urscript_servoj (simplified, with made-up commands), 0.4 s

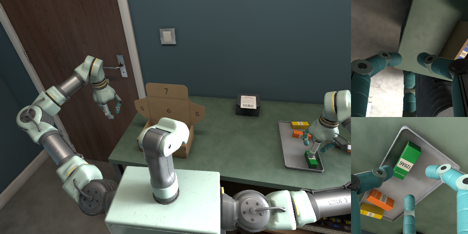R joints 122 84 -98 105 -132 133 64, 380 -505 905, 12 0 -99, 3 100 1, 51, tips 0 -33 146, 29 17 147, -29 17 146. L joints 127 56 -101 94 -115 130 -54, 464 343 995, 7 -4 -100, 67 -74 8, 26, tips 0 21 146, 18 -11 147, -18 -10 147. Torso joints 174. Base. Camera -300 -118 1580, 78 17 -61, 15 -99 -9
right: servoj([2.1255, 1.4627, -1.7073, 1.8311, -2.3065, 2.3282, 1.1230])
right: rq_move(163)
right: set_thumb([0.000, -0.033, 0.146])
right: set_index([0.029, 0.017, 0.147])
right: set_middle([-0.029, 0.017, 0.146])
left: servoj([2.2202, 0.9736, -1.7625, 1.6490, -2.0086, 2.2615, -0.9498])
left: rq_move(209)
left: set_thumb([0.000, 0.021, 0.146])
left: set_index([0.018, -0.011, 0.147])
left: set_middle([-0.018, -0.010, 0.147])
set_torso([0.174])
set_base([0.000, 0.000, 0.0000])

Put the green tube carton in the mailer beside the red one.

right: servoj([2.1227, 1.4662, -1.7087, 1.8283, -2.3157, 2.3249, 1.1154])
right: set_middle([-0.030, 0.017, 0.146])
left: set_index([0.018, -0.010, 0.147])
set_base([0.000, 0.000, 0.0001])
